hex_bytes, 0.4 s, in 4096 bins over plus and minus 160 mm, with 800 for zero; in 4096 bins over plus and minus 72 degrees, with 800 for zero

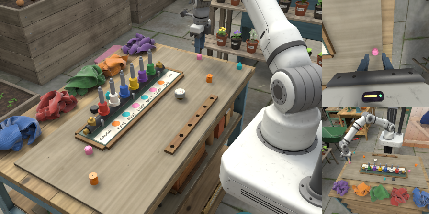R 150 683 1333, 0 100 0, 53 0 85, 37. Base. Camera 752, -2 61 80, 100 4 0

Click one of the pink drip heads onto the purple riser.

7FC7F784E800800800A92800800800
